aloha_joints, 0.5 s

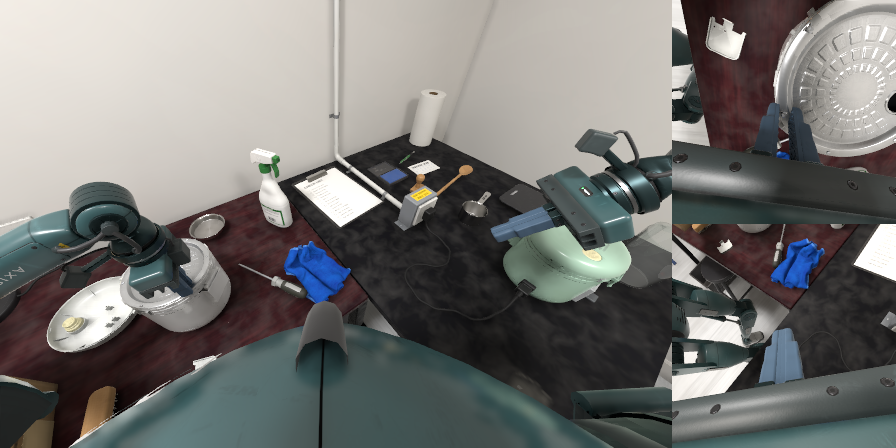R joints 87 97 -83 122 -49 69 -62, 336 -287 296, 11 70 -71, 99 -17 -1, 0. L joints 34 68 -39 130 -106 100 167, 333 289 165, 0 1 -100, 91 41 0, 12. Torso joints 400. Base. Head -2 47. Camera 109 -3 577, 68 -3 -74, -4 -100 0
[0.595, 1.178, -0.676, 2.274, -1.853, 1.748, 2.912, 0.11, 1.512, 1.695, -1.456, 2.124, -0.855, 1.200, -1.085, 0.00, 0.400, 0.000, 0.000, 0.000, -0.044, 0.827]

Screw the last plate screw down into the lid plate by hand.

[0.600, 1.182, -0.684, 2.276, -1.851, 1.743, 2.804, 0.00, 1.512, 1.695, -1.456, 2.124, -0.855, 1.200, -1.085, 0.03, 0.400, 0.000, 0.000, 0.000, -0.044, 0.827]
